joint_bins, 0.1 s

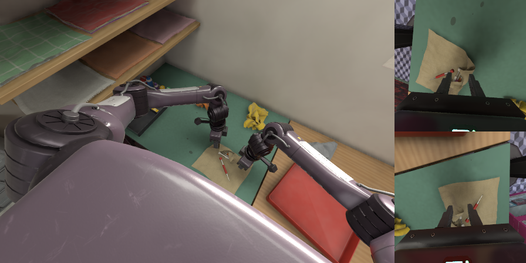R joints 56 11 -86 71 -72 -29 61, 436 3 98, 0 4 -100, -99 14 0, 35. L joints 46 36 -67 78 -75 -23 50, 456 161 105, -7 -14 -99, 94 33 -11, 40. Torso joints 915. Base. Head 35 59. Camera 113 40 809, 41 29 -86, 57 -82 0

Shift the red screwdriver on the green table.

126 127 128 126 129 127 131 70 125 129 131 126 130 131 135 94 128 128 128 128 128 128
